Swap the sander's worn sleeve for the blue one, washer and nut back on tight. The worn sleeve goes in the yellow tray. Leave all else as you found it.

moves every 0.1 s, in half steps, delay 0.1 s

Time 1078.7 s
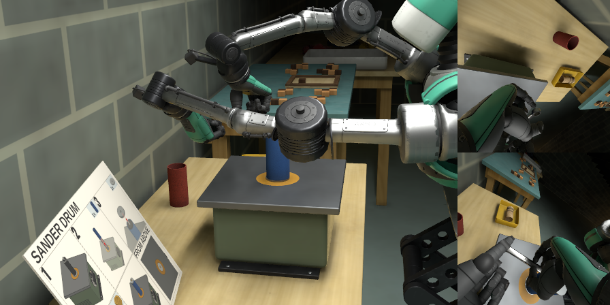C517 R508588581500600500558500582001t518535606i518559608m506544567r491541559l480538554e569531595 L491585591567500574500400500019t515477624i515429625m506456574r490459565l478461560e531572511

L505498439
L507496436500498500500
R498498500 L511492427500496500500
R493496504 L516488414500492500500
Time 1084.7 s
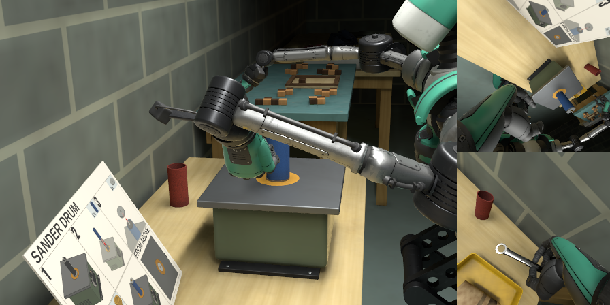C517 R500615697500600500400500505001t517535607i519557607m506544567r491541559l480538554e604561671 L508569487533500594500400500019t515477624i515429625m506456574r490460566l479461560e572570429

R499502502500500500500
hold
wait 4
R502496500
hold
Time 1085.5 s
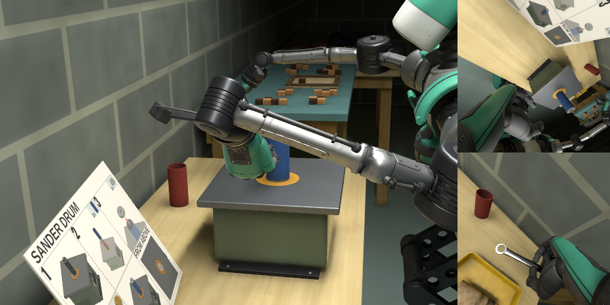C517 R499616697500600500400500505001t517535607i519557607m506544567r491541559l480538554e603562670 L508569487533500594500400500019t515477624i515429625m506456574r490460566l479461560e572570429

hold
hold
R500500500 L500502500
R500514498e499528504 L498512500500500498500e496514501
R498534499500498498500e500568510 L496530501e494532501
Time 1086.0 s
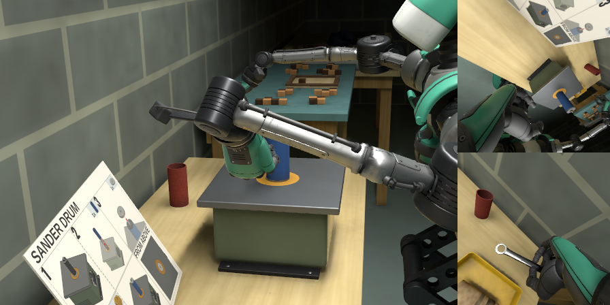C517 R500616697500600500400500505001t517535607i519557607m506544567r491541559l480538554e603562670 L508569487533500594500400500019t515477624i515429625m506456574r490460566l479461560e572570429

R500556500e500602515 L496550501e494550500
R497564503500500498500e500612515 L496558501500500498500e499554496
R499556502e501606512 L498558500e501550496
R500546500e500592510 L501548498e503542495
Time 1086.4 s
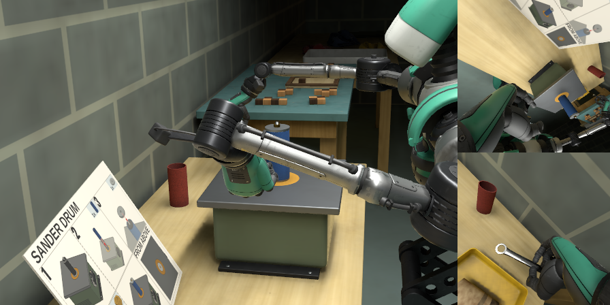C517 R499626697501600500400501504001t517535607i519557607m506544567r491541559l480538554e603579672 L507578487533500594499400501019t515477624i515429625m506456574r490460566l479461560e571578429

R502536500e500582508 L503540497e503536497
R500530500e498582507 L503534497500500502500e507528496
R500520498500500502500e496580507 L504526499500500502500e508522498
R501502498e495562503 L506510499500500502500e506510499
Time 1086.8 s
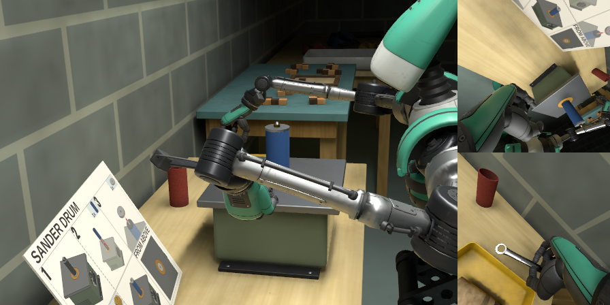C517 R499635698501600500400501505001t517535607i519557607m506544567r491541559l480538554e603597674 L507587487533500595499400501019t515477624i515429625m506456574r490460566l479461560e572586428

R502490500e496532501 L504496499e503502497
Re498506499 L504490499e501496498
hold
L500502500
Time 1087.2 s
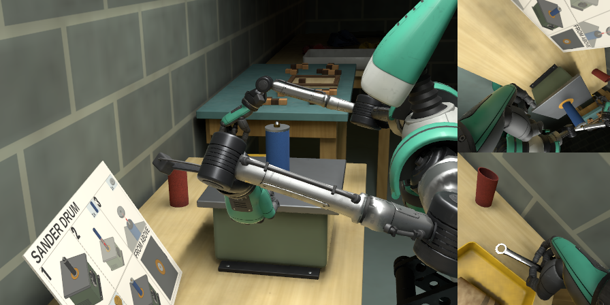C517 R500634698500600500400500505001t517535607i519557607m506544567r491541559l480538554e602605675 L508588487533500595500400501019t515477624i515429625m506456574r490460566l479461560e573587428

hold
R496504501
R491508504
R478516510
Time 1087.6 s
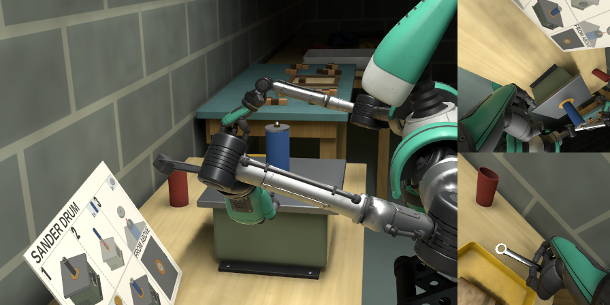C517 R499635698500600500400500505001t517535607i519557607m506544567r491541559l480538554e602605675 L508588487533500594500400500019t515477624i515429625m506456574r490460566l479461560e573587428

R464526519
R452532524
R449536525
R456540521
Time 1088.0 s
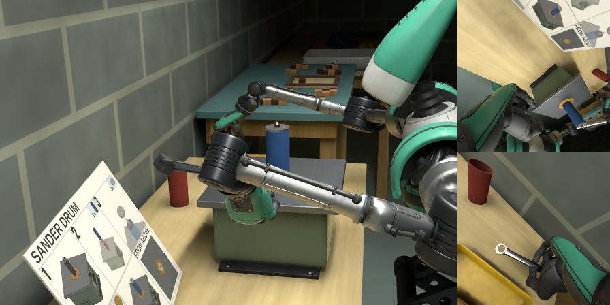C517 R493640701500600500400500504001t517535607i519557607m506544567r491541559l480538554e593606671 L508588487533500595500400500019t515477624i515429625m506456574r490460566l479461560e573587428

R469548516
R482550511
R493550504
R499542502
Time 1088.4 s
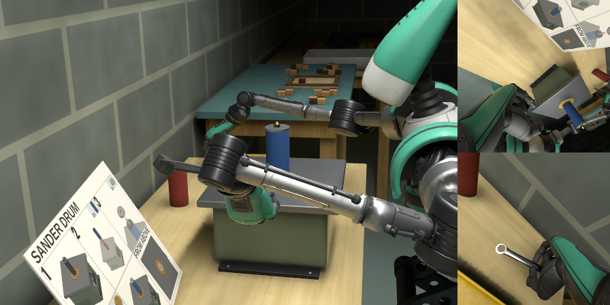C517 R486650704501600500400501505001t517535607i519557607m506544567r491541559l480538554e583608665 L508588487533500595500400500019t515477624i515429625m506456574r490460566l479461560e573587428

R500532500
R500524500
R500518500500500502500
R500516500
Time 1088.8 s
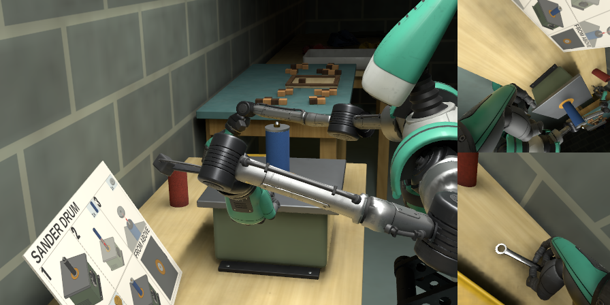C517 R486656704500600500400500505001t517535607i519557607m506544567r491541559l480538554e583610665 L508588487533500595500400500019t515477624i515429625m506456574r490460566l479461560e573587428

R502516500
R502514500
hold
hold
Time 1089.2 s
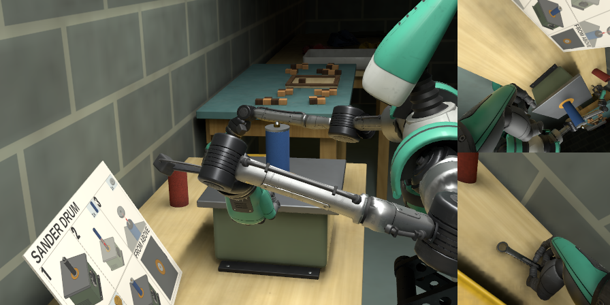C517 R486659704499600500400499505001t517535606i518558607m506544567r491541559l480538554e583611665 L508588487533500595500400500019t515477624i515429625m506456574r490460566l479461560e573587428

Rl499499500
hold
Ri501497498
Rt500501500i500499499l501500500
Rt500499500i500501500l501501500
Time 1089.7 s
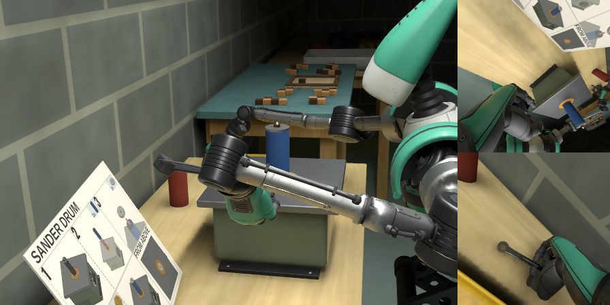C517 R486659704499600500400499505001t517535605i518559608m506544567r490541559l478537554e583611665 L508589487533500594500400500019t515477624i515429625m506456574r490460566l479461560e573587428

Rt500498500
Rt500497501i500502500
Rt500497501i499503500
R500504500t500495501i499507501m500500501r500500501l500500501
Rt500494501i499509501m500499504r500500502l500500502
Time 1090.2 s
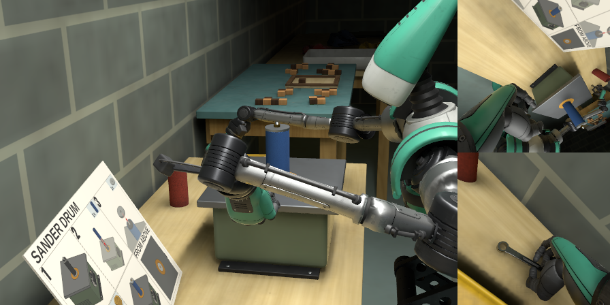C517 R486659704499600500400499505004t517533606i518560607m506544567r490541559l479538554e583612665 L508589487533500594500400500019t515477624i515429625m506456574r490460566l479461560e573587428

Rt500494501i499509501m500499505
Rt500495501i499508501m500500505r500500502l500500502
R500502500m500500504r500500502
R502494500i499503501l500500502
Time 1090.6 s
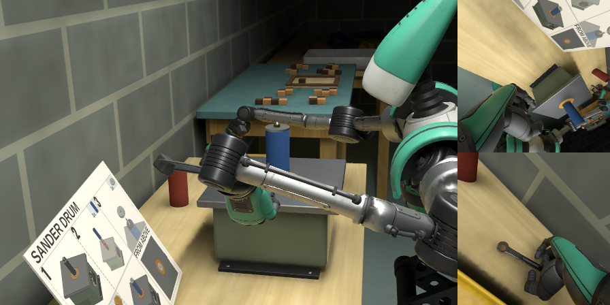C517 R486659704499600500400499505014t517527606i517569607m506543572r490541561l479538556e583611665 L508588487533500594500400500019t515477624i515429625m506456574r490460566l479461560e573587428

R502482500t500502499i500498500r500499504l500501503
R500462502t501510497i501491497m500500498r500499501l500501500
R500444502t502516494i503484494m500500497r499500498l501501498
R500426500t500498501i500500501m500500501r500500501l500500501
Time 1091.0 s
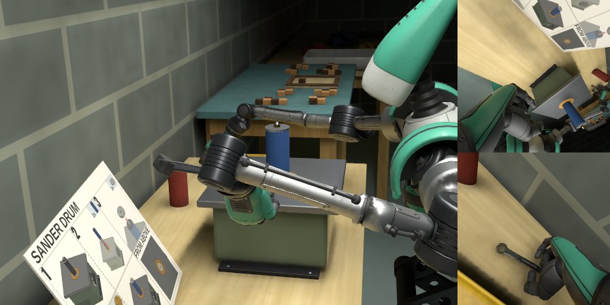C517 R486655705500600500400500505009t517531605i518566606m506543573r491540564l478539558e583609665 L508588487533500594500400500019t515477624i515429625m506456574r490460566l479461560e573587428

R501412498i499505503r500500502
R505400495m500500502r500500502l500500502e500458508
R509394487r500500501e507458511
R523402468e528472522
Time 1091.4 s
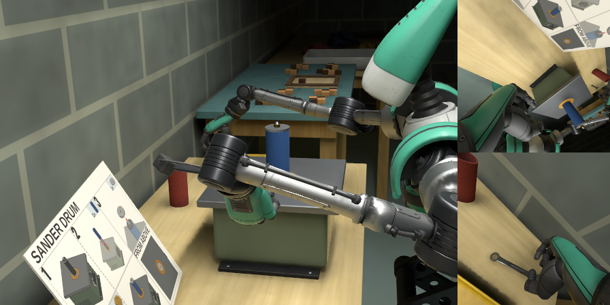C517 R486640704499600500400499505012t517528606i517567608m506543574r490541565l478539559e583604667 L508588487533500594500400500019t515477624i515429625m506456574r490460566l479461560e573587428

R538422445
R550444428
R558458418
R561466413
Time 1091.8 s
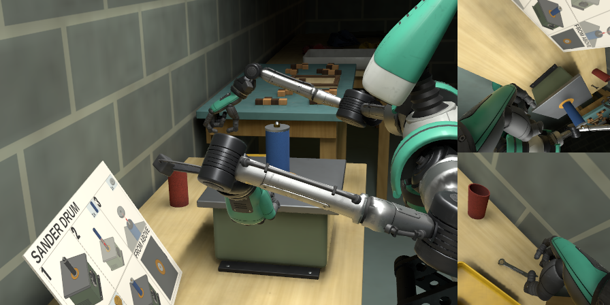C517 R492623695499600501400499505014t517526606i517568608m506543574r490540566l479539559e593601672 L508588487533500594500400500019t515477624i515429625m506456574r490460566l479461560e573587428

R560468411
R560468411
R560466411
R560468411
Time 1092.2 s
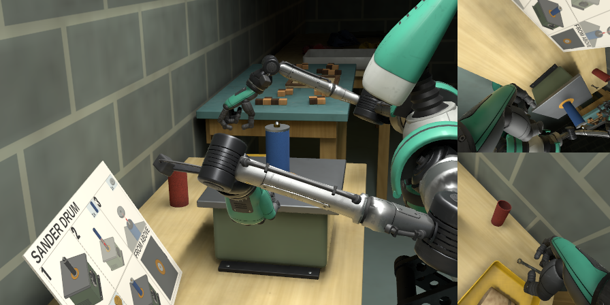C517 R504616677499600501400499505014t517526606i517568608m506543574r490540566l479539559e606601676 L508589487533500594500400500019t515477624i515429625m506456574r490460566l479461560e573587428

R560468411
R556470418
R550472428
R536480446e515486502
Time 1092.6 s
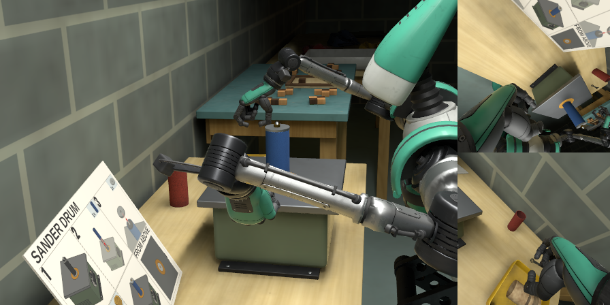C517 R516609660499600501400499505014t517526606i517568608m506543574r490540566l479539559e615598678 L508588487533500594500400500019t515477624i515429625m506456574r490460566l479461560e573587428

R524488465
R510494483
R504496493
hold
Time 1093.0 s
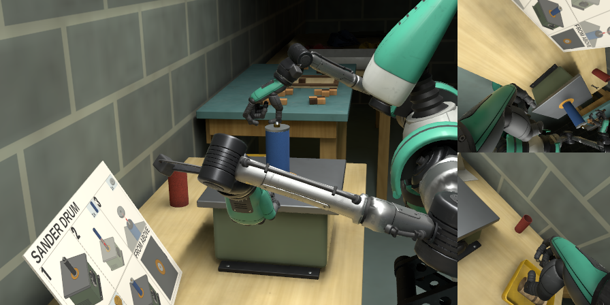C517 R521607652499600501400499504014t517526606i517568608m506543574r490540566l479539559e617596678 L508589487533500594500400500019t515477624i515429625m506456574r490460566l479461560e573587428

hold
hold
hold
hold
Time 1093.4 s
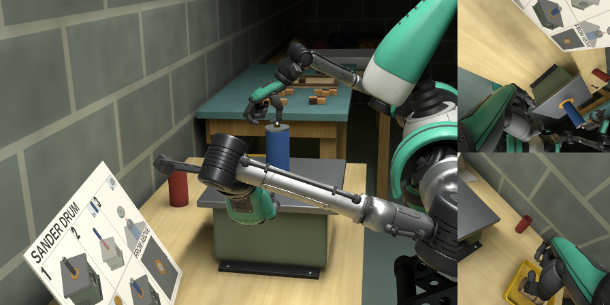C517 R522606651500600500400500504014t517526606i517568608m506543574r490540566l479539559e617596678 L508588487533500594500400500019t515477624i515429625m506456574r490460566l479461560e573587428

hold
hold
hold
hold
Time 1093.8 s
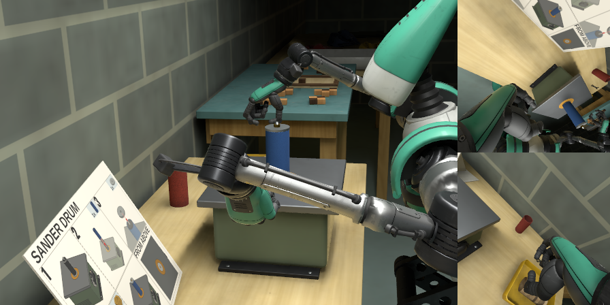C517 R522606651500600500400500504014t517526606i517568608m506543574r490540566l479539559e617596678 L508588487533500594500400500019t515477624i515429625m506456574r490460566l479461560e573587428

done
